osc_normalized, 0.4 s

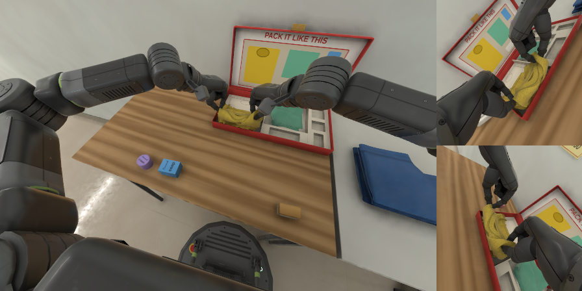R 513 -4 109, 11 9 -99, 74 65 14, 0, tips 16 40 123, 16 56 125, 7 45 63, -10 43 56, -22 42 51. L 526 123 108, 11 -8 -99, -79 60 -14, 0, tips 16 -41 123, 17 -55 124, 7 -45 63, -10 -43 56, -22 -42 51. Base. Camera 148 20 455, 53 16 -83, 24 -97 -4

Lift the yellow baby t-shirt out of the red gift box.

[-0.275, 0.028, -0.062, -0.030, 0.028, 0.082, 1.00, 0.000, 0.000, 0.000, 0.000, 0.000, 0.000, 0.000, 0.000, 0.000, 0.000, 0.000, 0.000, 0.000, 0.000, 0.000, -0.280, 0.029, -0.062, 0.038, 0.026, -0.166, 1.00, 0.000, 0.000, 0.000, 0.000, 0.000, 0.000, 0.000, 0.000, 0.000, 0.000, 0.000, 0.000, 0.000, 0.000, 0.000, 0.000, 0.000, 0.000]
